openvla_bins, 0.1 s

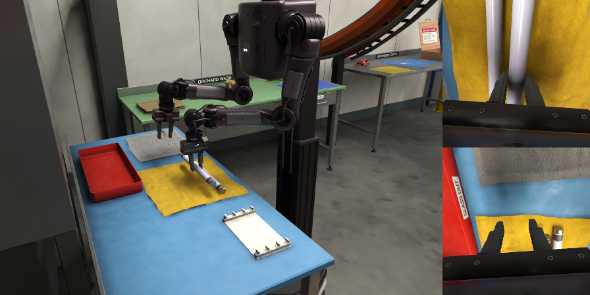R -254 -54 1544, -12 92 37, 88 -8 47, 40. L -102 81 1411, 4 92 38, -89 20 -40, 26. Base. Camera 677, -3 -92 -39

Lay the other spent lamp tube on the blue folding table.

128 128 128 128 128 128 92 128 138 132 128 128 128 53 128 128 128
